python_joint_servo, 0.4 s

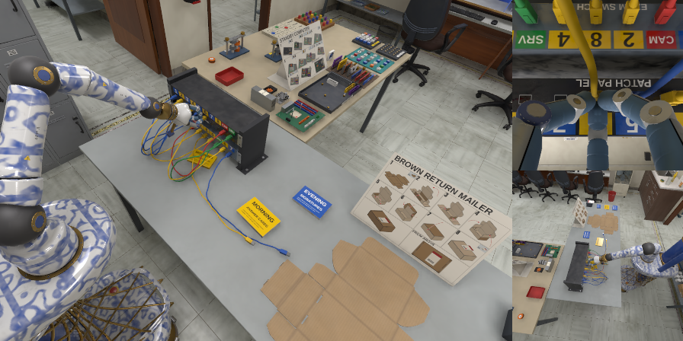R joints -44 48 -34 99 -6 -10 -23, 718 154 187, 79 -1 -61, 31 86 40, 0, tips 0 -11 147, 10 3 146, -3 2 146. Torso joints 584. Base. Camera 167 -582 944, 52 38 -77, 67 -74 8
arm.servo_j([-0.760, 0.840, -0.601, 1.720, -0.097, -0.168, -0.408])
arm.gripper.move(0.000)
arm.move_thumb(0.000, -0.011, 0.147)
arm.move_index(0.010, 0.003, 0.146)
arm.move_middle(-0.003, 0.002, 0.146)
torso.move(0.584)
base.move(0.000, 0.000, 0.000)

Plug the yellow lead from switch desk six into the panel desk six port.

arm.servo_j([-0.849, 0.799, -0.665, 1.824, -0.061, -0.203, -0.412])
arm.gripper.move(0.023)
arm.move_thumb(0.000, -0.020, 0.146)
arm.move_index(0.017, 0.010, 0.146)
arm.move_middle(-0.017, 0.010, 0.146)
base.move(0.001, 0.000, -0.001)
